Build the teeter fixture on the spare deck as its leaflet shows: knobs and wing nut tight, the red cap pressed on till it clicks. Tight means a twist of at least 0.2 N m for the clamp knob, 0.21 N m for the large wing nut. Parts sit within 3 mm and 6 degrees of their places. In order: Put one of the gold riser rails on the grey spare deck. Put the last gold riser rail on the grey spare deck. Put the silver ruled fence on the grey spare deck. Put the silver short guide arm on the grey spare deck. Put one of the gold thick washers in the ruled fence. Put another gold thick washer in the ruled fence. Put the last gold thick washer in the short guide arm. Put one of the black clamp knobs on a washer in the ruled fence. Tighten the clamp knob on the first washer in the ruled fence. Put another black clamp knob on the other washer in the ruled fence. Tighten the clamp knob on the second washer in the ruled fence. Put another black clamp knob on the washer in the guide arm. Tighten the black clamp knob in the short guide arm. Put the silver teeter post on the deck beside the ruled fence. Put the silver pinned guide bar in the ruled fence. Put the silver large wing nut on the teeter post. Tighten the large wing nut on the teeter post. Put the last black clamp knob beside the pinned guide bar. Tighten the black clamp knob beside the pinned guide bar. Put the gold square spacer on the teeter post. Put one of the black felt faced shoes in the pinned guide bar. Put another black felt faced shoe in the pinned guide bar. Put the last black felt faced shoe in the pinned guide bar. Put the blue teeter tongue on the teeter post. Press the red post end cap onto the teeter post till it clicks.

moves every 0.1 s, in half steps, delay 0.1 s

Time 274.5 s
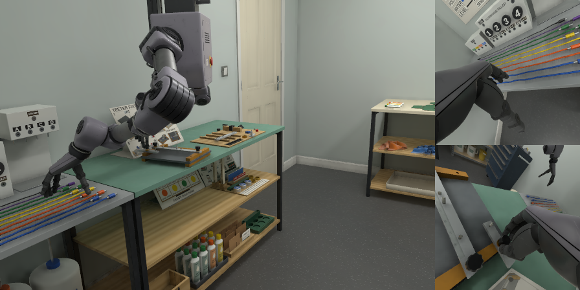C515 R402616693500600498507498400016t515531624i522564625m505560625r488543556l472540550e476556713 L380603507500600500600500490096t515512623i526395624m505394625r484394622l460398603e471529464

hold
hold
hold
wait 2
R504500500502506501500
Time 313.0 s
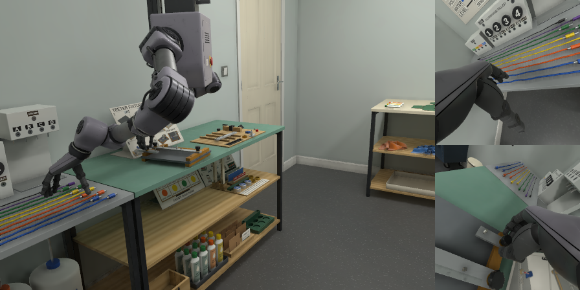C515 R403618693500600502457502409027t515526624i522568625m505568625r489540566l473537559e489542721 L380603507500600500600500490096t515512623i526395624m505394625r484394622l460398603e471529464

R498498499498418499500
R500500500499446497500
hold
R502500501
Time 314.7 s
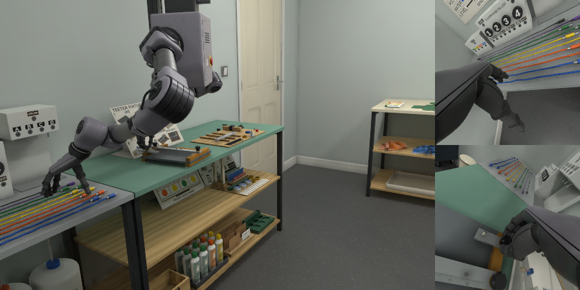C515 R403618693502600501434502425017t515531624i522563625m505563625r489540563l473537556e492541721 L380603507500600500600500490096t515512623i526395624m505394625r484394622l460398603e471529464

R497500497501608503500i499488496r500500497l500500498
R497500497501612503500
R496500498502616501500t503523492r500501497l500501498
R496498500502614501500
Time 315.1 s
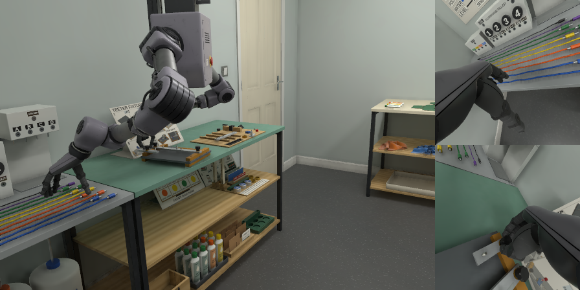C515 R403618692501600499400501494017t514531624i522562625m505563625r489540559l473538554e507555699 L380603507500600500600500490096t515512623i526395624m505394625r484394622l460398603e471529464

R496500500502612501500
R496500500503614499500t504523492r500501498l500501498
R496500500503614499500
R496500500503614499500
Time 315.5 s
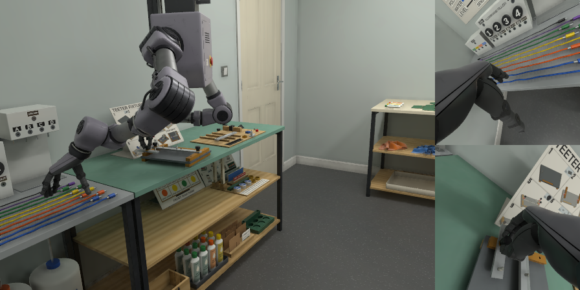C515 R402618692500600498429501570017t514530624i522562625m505563625r488541557l473539552e500574661 L380603507500600500600500490096t515512623i526395624m505394625r484394622l460398603e471529464

R497500501503614499500
R497500501501604498500
R497498501501584498500
R497498501501558498500
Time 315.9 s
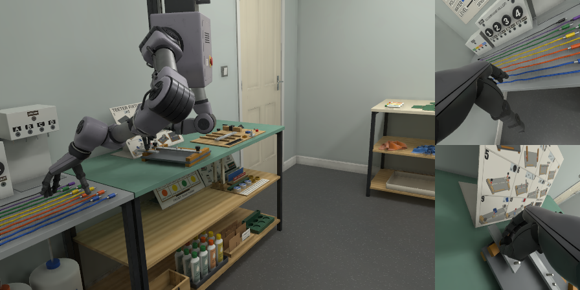C515 R402618693499600499501501600017t514530624i522561625m505563625r488542556l472539551e480580645 L380603507500600500600500490096t515512623i526395624m505394625r484394622l460398603e471529464

R497498501501528498500
hold
hold
hold
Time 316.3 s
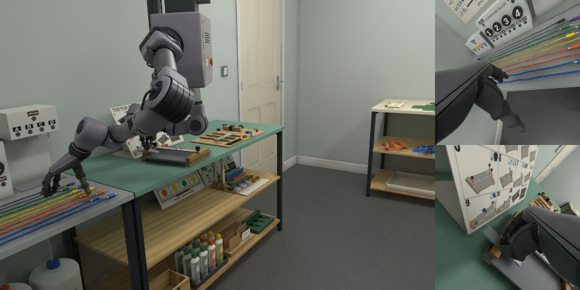C515 R402618693500600499527501596017t513531624i522561625m505563625r488542556l472539551e473582646 L380603507500600500600500490096t515512623i526395624m505394625r484394622l460398603e471529464

Rt503512497i500495499m500494498l500501500
R497500501500498500500t501500500i500500501m500499500l500500501
R497500501500496500500t500499500i500501500m500501500l500499500
R498500499500490500500l500499500
R499500497500466500500t500500499i500501499m500501499
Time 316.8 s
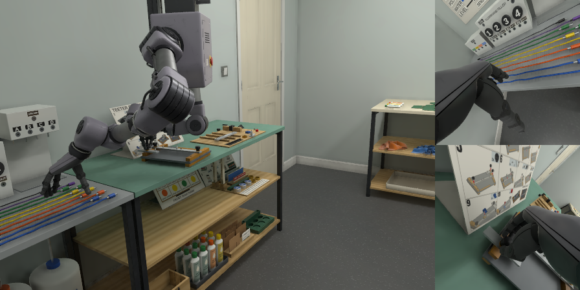C515 R402617693500600500525500597020t513528624i522563626m505565626r488542556l473539551e473582646 L380603507500600500600500490096t515512623i526395624m505394625r484394622l460398603e471529464

R501500498500440500500i500502500
R503500499500416500500t500496500i500504500m500503500
R503500499500400500500m500504500
R503500499499394502500t500496500m500502500
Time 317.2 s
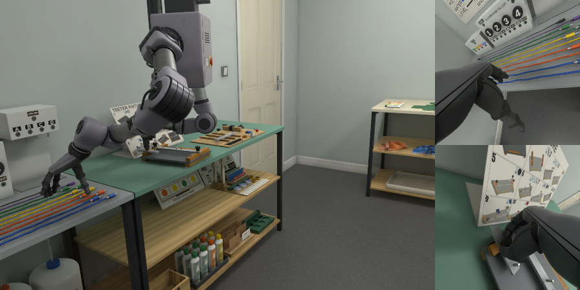C515 R402618692501600499475501597024t513526624i522565625m505567625r488542556l473539551e483580646 L380603507500600500600500490096t515512623i526395624m505394625r484394622l460398603e471529464

R503498499499396502500t501499500i500502500r500499503l500500502
R503498499499394502500r500499505l500499505
R503500499499392502500r500498508
R503500499499392502500t501501500i500501500l500499505
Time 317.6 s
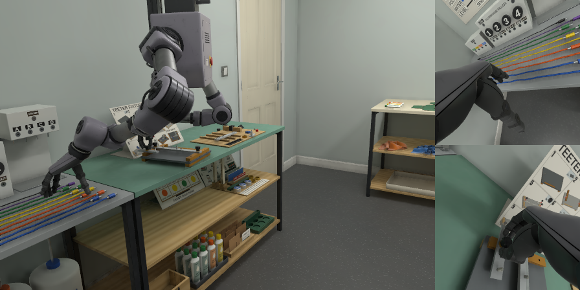C515 R402618692501600500414501551028t514524624i522568625m505568625r488541559l473538554e502573664 L380603507500600500600500490096t515512623i526395624m505394625r484394622l460398603e471529464

R503498499497396501500r500499505l500500504
R503498499497410501500
R502498501497430501500
R500500500498462499500
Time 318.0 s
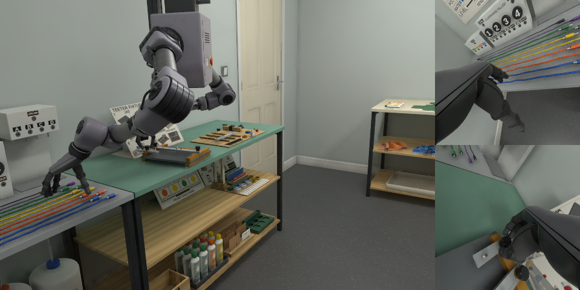C515 R403617692500600501402500483028t515525624i522568625m505568625r489540565l473538559e506555699 L380603507500600500600500490096t515512623i526395624m505394625r484394622l460398603e471529464

R500500500
R501500498498498499500
hold
R499500502m500501500
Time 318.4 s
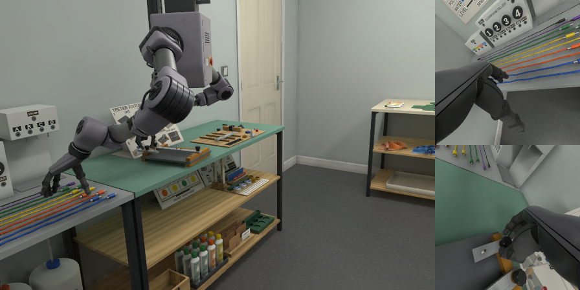C515 R403617692500600501404501472028t515525624i522568625m505568625r489540565l473538559e504550707 L380603507500600500600500490096t515512623i526395624m505394625r484394622l460398603e471529464

Ri500499500m500499500r500500501
Rt500504500i500496500m500496500
R500500500500502500500t500507500i499492500m500492500
R500500500500506500500t500509500i500496500m500496500
R500500500500512500500t500498500i500496500m500496500
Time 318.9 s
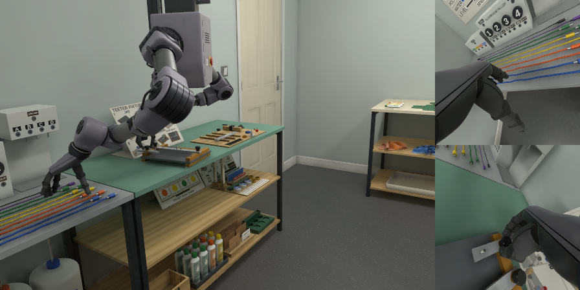C515 R403617692501600500404501473022t515527624i522565625m505564625r489540566l473538559e504549708 L380603507500600500600500490096t515512623i526395624m505394625r484394622l460398603e471529464

R498500499500532500500t501504499i500498499m500499499
R498502499500554500500t502513496i499493498m500494497r500500498l500500498
R499502497500574500500t503523493i499490497m500491496r500500497
R498500499500588500500t504525492i499490497m500490496l500500497
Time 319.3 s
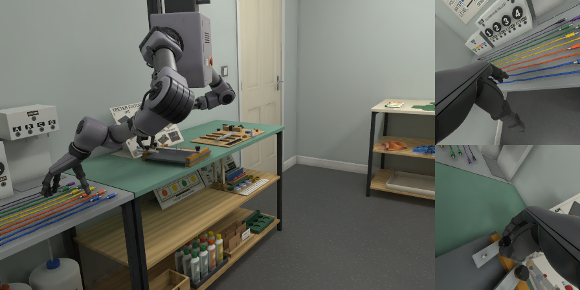C515 R403618692501600500400501496019t514528624i522562625m505562625r489540566l473538559e507556698 L380603507500600500600500490096t515512623i526395624m505394625r484394622l460398603e471529464

R497500501502594501500i499490497m500489496r500500497
R497500501503590499500r500500497l500500498
R497500501503576499500l500500498
R497500501503560499500m500488495r500500497l500500498
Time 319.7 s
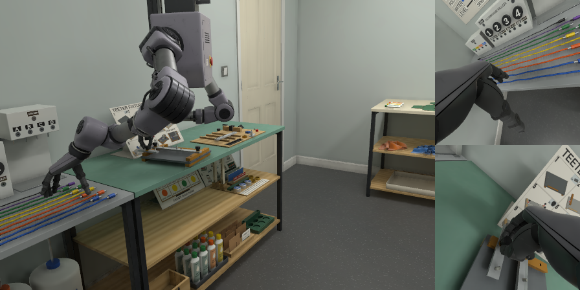C515 R402618692500600499419501558016t513530624i522560625m505563625r489540562l473538556e503572666 L380603507500600500600500490096t515512623i526395624m505394625r484394622l460398603e471529464

R500500500501536498500
Rm500487495r500501497l500501498
hold
hold
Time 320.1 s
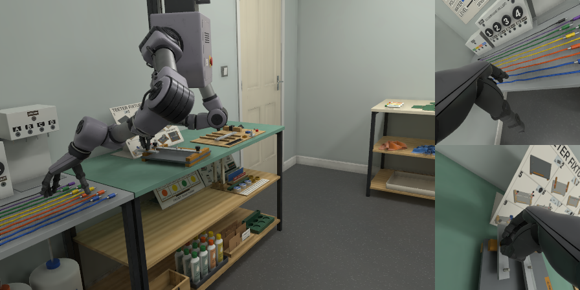C515 R402617692500600499438501579016t513530624i522560625m505563625r489540559l473538554e497576655 L380603507500600500600500490096t515512623i526395624m505394625r484394622l460398603e471529464

Rt505518495i500494498m500490496r500501499l500500499
R501500503t502506499i500498500m500496499r500499500l500499500
R501500503500500500500t500499500i500501500m500501500r500499501l500500501
R502500501l500500501
R502500501500498500500i500501500m500501500
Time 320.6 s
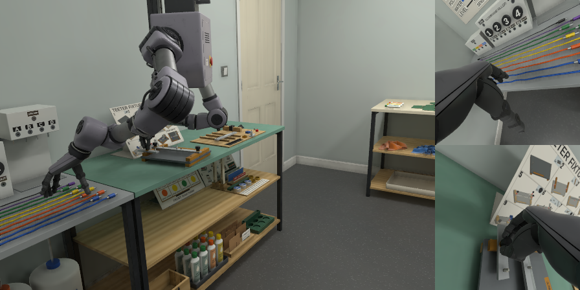C515 R402617692500600499438501578018t513528624i522560625m505563626r489540558l473538553e497576655 L380603507500600500600500490096t515512623i526395624m505394625r484394622l460398603e471529464

R502500501500494500500t500500499i500501500m500501500
R502500501500482500500t500498500i500503500m500503500
R500500500500472500500t500496500i500504500m500504500
R500500500500470500500i500504500
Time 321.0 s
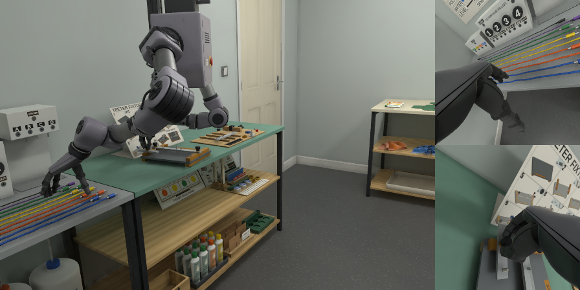C515 R402618692501600499433501574022t512527624i522563625m505566626r489540559l473539553e499575658 L380603507500600500600500490096t515512623i526395624m505394625r484394622l460398603e471529464

R500500500500472500500t501498500i500504500r500500501l500500501
R500500500499484502500t502500500r500500504l500499503
Rr500500505l500499505
Ri500501500r500500505
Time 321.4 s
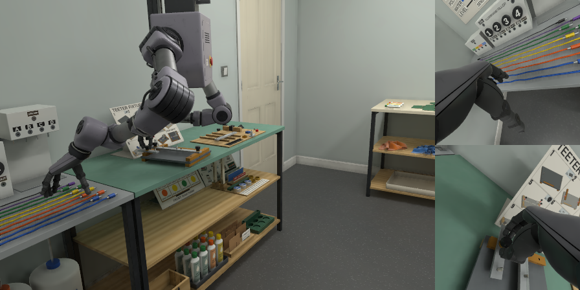C515 R402618692500600500420500560029t513524624i522567625m505569626r489540560l473538554e502573664 L380603507500600500600500490096t515512623i526395624m505394625r484394622l460398603e471529464

R501500498500500500500r500500504l500500503
hold
Rt501501500i500499500m500497499l500500501
Rt501504500i500496500m500494499
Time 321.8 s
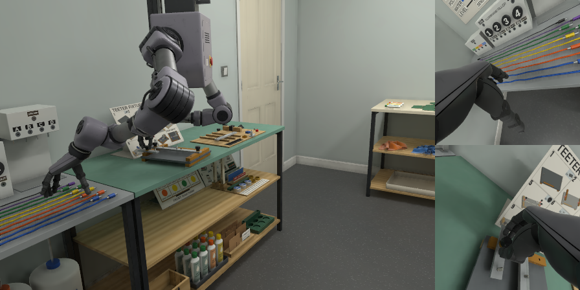C515 R402618692500600500420500560029t514525624i522568625m505569626r489540565l473538559e502573664 L380603507500600500600500490096t515512623i526395624m505394625r484394622l460398603e471529464

R502500501
Rt500504500i500496500m500496500
Rt500503500i500496500
Rt500498500i500496500m500501500
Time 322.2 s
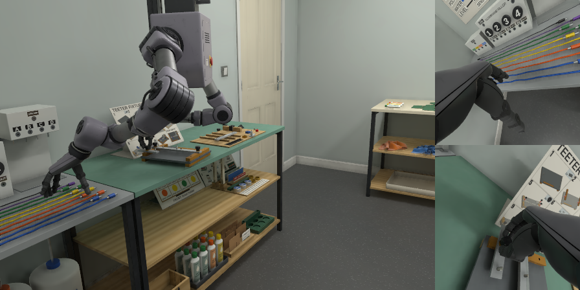C515 R402618692500600500420500560021t515528624i522564625m505564625r489540566l473538559e503572664 L380603507500600500600500490096t515512623i526395624m505394625r484394622l460398603e471529464

Ri500496500
R502500501500502500500t500506499i500498499m500497499
R502500501500506500500t501518495i499493497m500491497r500501498l500500498
R500500500500516500500t502525492i499490496m500488495r500500497
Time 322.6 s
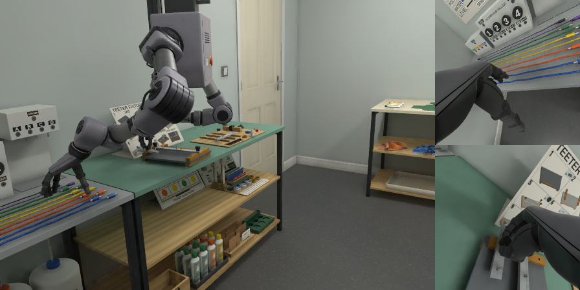C515 R403617692500600500421500561019t515528624i522562625m505564625r489540566l473538559e503572664 L380603507500600500600500490096t515512623i526395624m505394625r484394622l460398603e471529464

R500500500500524500500t502519494i499490497m500490496l500500497
R500500500500530500500t502519494i499490497r500500497
R499500502501532498500t503521493m500489495r500500497l500500498
R502500501501532498500t504524491i499489496m500487495l500500498
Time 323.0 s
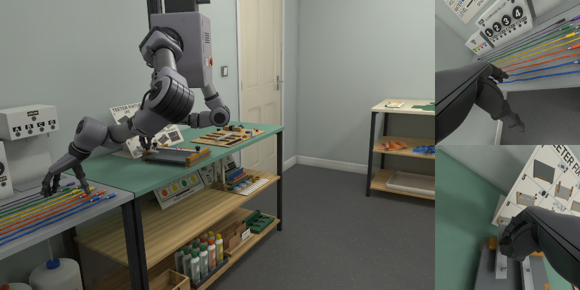C515 R402618692500600499433500575017t513530624i522561625m505563625r489540562l473538556e500575658 L380603507500600500600500490096t515512623i526395624m505394625r484394622l460398603e471529464

R502498501500530500500t506527490i499488496m500485494r500500497l500500498
R501500503500530500500t507528489i499488495m500485493l500501498
R501500503501532498500m500484493r500501497l500501498
R502500501501532498500l500501498
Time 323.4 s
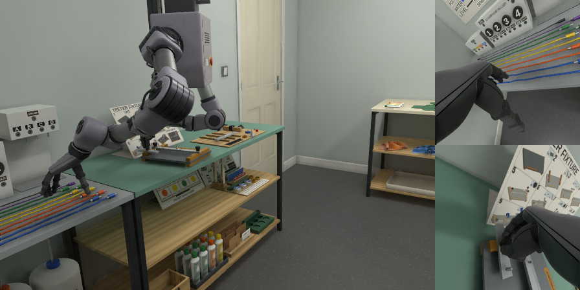C515 R402617692500600499452500588016t512530624i522560624m505563625r489540559l473538554e494577652 L380603507500600500600500490096t515512623i526395624m505394625r484394622l460398603e471529464

R502500501500532500500
R504500502500532500500t508528489r500501499l500501498
R502500501501532498500
R502500501501530498500
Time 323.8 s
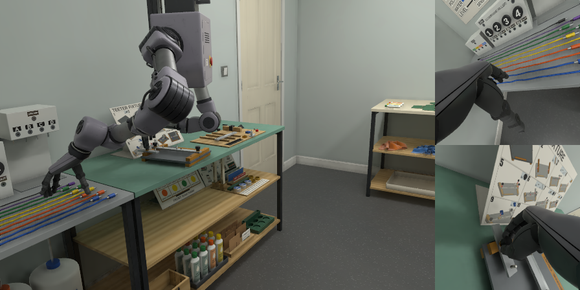C515 R402617692500600500474500596016t512531624i522560624m505563625r488542557l472539551e488579647 L380603507500600500600500490096t515512623i526395624m505394625r484394622l460398603e471529464

R504500502500530500500t509528489i499488496r500501499l500501500
R504500502500532500500
R504500502500530500500
R502500501501518498500
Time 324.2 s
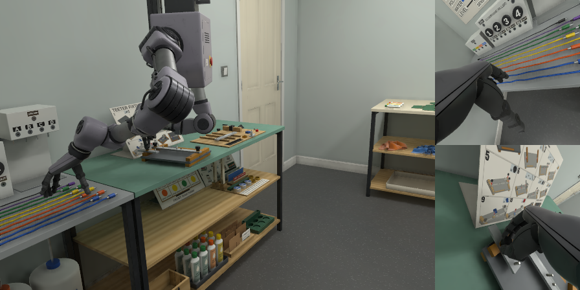C515 R402617692499600500496500600016t513530624i522560625m505563625r488543556l472540551e482580645 L380603507500600500600500490096t515512623i526395624m505394625r484394622l460398603e471529464

R503500499501508498500
R504500500t509529488i499489496m500484492
hold
R502500501500500500500
hold
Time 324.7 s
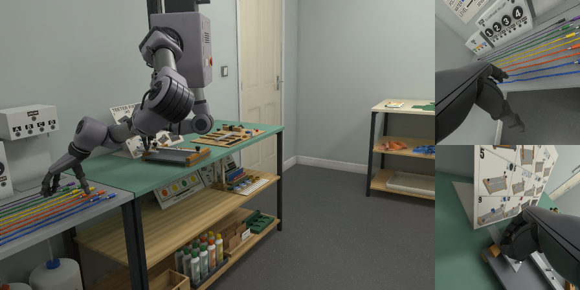C515 R402617692500600500501500600016t513531624i522560625m505564625r488543556l472540551e480581645 L380603507500600500600500490096t515512623i526395624m505394625r484394622l460398603e471529464

hold
Rt510529488
R500500500500500500500
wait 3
Rt510527490
Rt505514496i500495498m500492497
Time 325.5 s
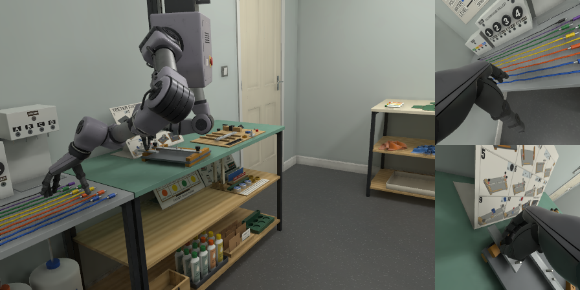C515 R402617692500600500500500600016t514530624i522560625m505564625r488543556l472540551e480580645 L380603507500600500600500490096t515512623i526395624m505394625r484394622l460398603e471529464

Rt499500500i500501500m500499500
Rt500499500m500501500
Ri500501500
Rt501500500i500501500m500501500
Rt501499500i500502500m500501500
Rt501496500i500505500m500504500
Rt501496499
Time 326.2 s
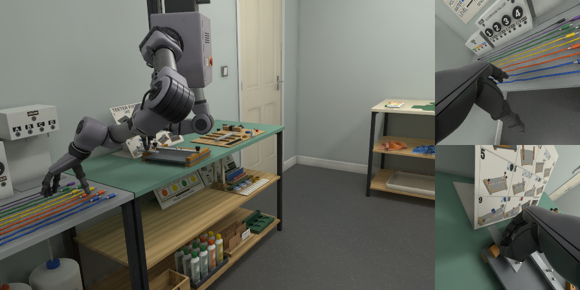C515 R402617692500600500500500600022t513528624i522562625m505566626r488543556l472540551e480581645 L380603507500600500600500490096t515512623i526395624m505394625r484394622l460398603e471529464

Rm500502500
Rt500499500i500502500r500498504l500498504
Rt501500501m500499500r500497506l500499504
Rt501501501i500502501r500498508l500499504
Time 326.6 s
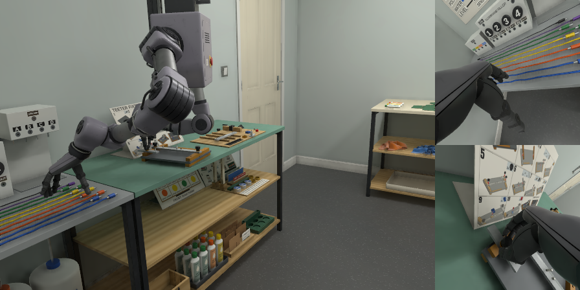C515 R402617692500600500500500600029t514524623i522567625m505569625r488542556l472540552e480581645 L380603507500600500600500490096t515512623i526395624m505394625r484394622l460398603e471529464

Rl500499504
Rr500500504l500499504
hold
R502484501498502499500
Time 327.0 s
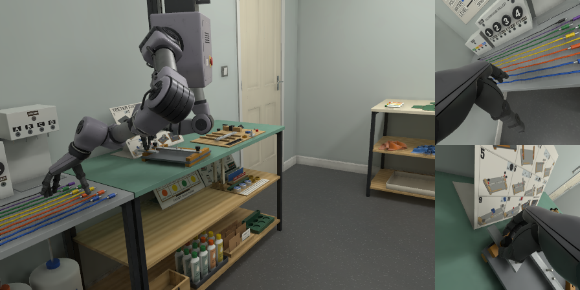C515 R402617692500600500500500600029t515525624i522569626m505569625r489540564l473538558e480581645 L380603507500600500600500490096t515512623i526395624m505394625r484394622l460398603e471529464

R504460502r500500501
R502460501
R500480500
hold
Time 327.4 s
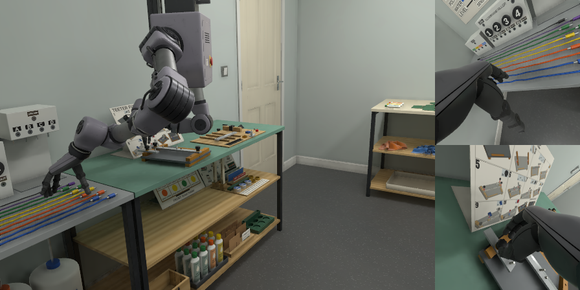C515 R402612693500600499501501600029t515525624i522569626m505569625r489540566l473538559e479581645 L380603507500600500600500490096t515512623i526395624m505394625r484394622l460398603e471529464

R500500500
hold
Rt500499500i500502500m500499499
Rt500490502i501512502m500489492
Rt500477502i502524502m500481477
